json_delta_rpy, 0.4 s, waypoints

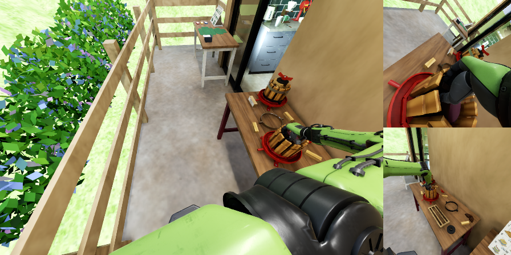R 288 -723 187, 1 -21 -98, 95 -30 7, 29, tips 15 25 125, 24 69 125, 6 69 125, -10 40 65. Base. Head -23 53. Camera 119 -30 832, 56 -24 -80, -39 -92 0

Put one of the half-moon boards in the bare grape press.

{"arm": {"position": {"x": 0.0, "y": 0.0, "z": 14.0}, "rotation": {"roll": 3.8, "pitch": 1.6, "yaw": 1.4}, "thumb": {"thumb_x": 0.2, "thumb_y": -0.1, "thumb_z": 0.0}, "index": {"index_x": 0.0, "index_y": 0.1, "index_z": 0.0}, "middle": {"middle_x": 0.0, "middle_y": 0.1, "middle_z": 0.0}, "ring": {"ring_x": 0.0, "ring_y": 0.1, "ring_z": 0.4}}, "head": {"pan": 0.9, "tilt": 0.2}}
